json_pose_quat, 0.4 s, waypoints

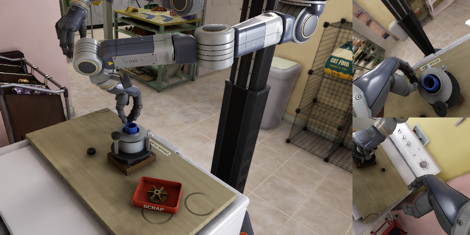R 484 -325 272, 0 0 -100, 88 47 0, 46, tips 15 17 124, 23 77 125, 6 77 125, -10 40 66, -22 39 59. L 480 -47 143, 0 -1 -100, 99 12 -1, 18, tips 17 -31 124, 24 -64 126, 6 -64 125, -10 -43 56, -22 -41 51. Base. Camera 913 550 567, -64 -59 -49, -71 70 7
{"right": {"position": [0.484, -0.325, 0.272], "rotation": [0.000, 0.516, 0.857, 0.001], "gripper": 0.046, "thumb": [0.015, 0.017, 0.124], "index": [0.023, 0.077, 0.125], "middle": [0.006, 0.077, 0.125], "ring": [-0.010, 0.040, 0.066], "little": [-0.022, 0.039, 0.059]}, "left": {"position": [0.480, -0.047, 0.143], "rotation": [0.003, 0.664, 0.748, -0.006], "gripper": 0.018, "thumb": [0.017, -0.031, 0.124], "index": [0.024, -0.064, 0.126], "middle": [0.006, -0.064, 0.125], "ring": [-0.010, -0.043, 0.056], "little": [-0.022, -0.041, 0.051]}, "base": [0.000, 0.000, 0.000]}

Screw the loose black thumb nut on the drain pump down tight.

{"right": {"position": [0.484, -0.325, 0.273], "thumb": [0.015, 0.016, 0.124], "middle": [0.006, 0.078, 0.125], "little": [-0.021, 0.039, 0.059]}, "left": {"position": [0.479, -0.047, 0.144], "rotation": [-0.001, 0.687, 0.727, -0.003], "gripper": 0.003, "thumb": [0.014, -0.039, 0.121], "index": [0.023, -0.058, 0.124], "middle": [0.006, -0.059, 0.124], "ring": [-0.010, -0.043, 0.055]}}
